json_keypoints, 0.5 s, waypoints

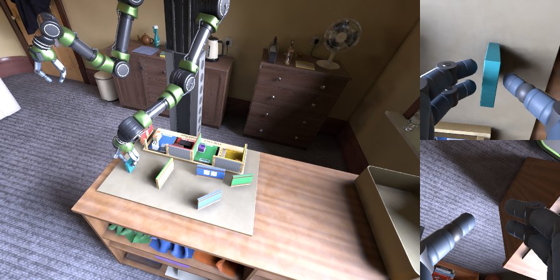R 490 -423 353, 0 0 -100, -56 83 0, 30, tips 0 -24 146, 12 23 146, -12 23 147. L 627 0 74, 0 5 -100, 1 -100 -5, 26, tips 0 22 146, 12 -21 147, -12 -21 147. Base. Camera 1135 497 825, -72 -15 -68, -28 96 8
{"right": {"points": [489.7, -422.9, 473.0, 503.8, -443.2, 353.0, 475.9, -402.2, 353.0], "thumb": [0.0, -23.8, 145.6], "index": [11.5, 22.9, 146.4], "middle": [-11.5, 22.9, 146.8]}, "left": {"points": [626.7, -5.9, 193.5, 627.1, -22.6, 72.4, 626.5, 23.2, 74.8], "thumb": [0.0, 21.9, 145.6], "index": [11.5, -21.1, 146.8], "middle": [-11.5, -21.0, 146.7]}, "base": [0.0, 0.0, 0.000]}

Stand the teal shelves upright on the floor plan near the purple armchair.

{"right": {"points": [489.4, -423.0, 473.1, 503.4, -443.1, 353.1, 475.6, -402.3, 353.1], "thumb": [0.0, -23.7, 145.6], "index": [11.5, 23.4, 146.4], "middle": [-11.5, 22.5, 146.7]}, "left": {"points": [626.5, -6.3, 192.9, 626.9, -14.7, 72.3, 626.5, 14.5, 73.8], "thumb": [0.0, 13.0, 145.6], "index": [11.5, -11.9, 146.8], "middle": [-11.5, -12.4, 146.8]}}
